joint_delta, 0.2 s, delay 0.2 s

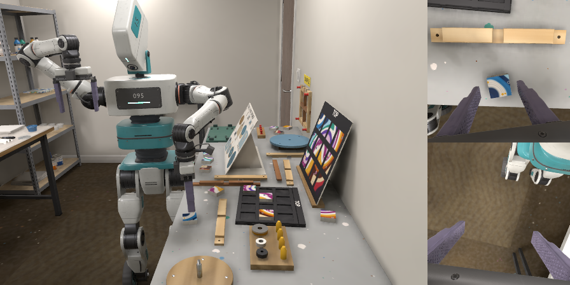R joints -19 134 58 115 -40 96 -123, 306 -212 368, 0 0 -100, 0 100 0, 128. L joints 95 27 -110 60 -79 79 125, 596 240 73, 0 4 -100, 100 7 0, 70. Torso joints 387. Base. Camera 1645 315 633, -95 1 -31, 2 100 -4

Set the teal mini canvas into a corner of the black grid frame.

R500499500500500500500500 L480503508494509479510500 B500500500
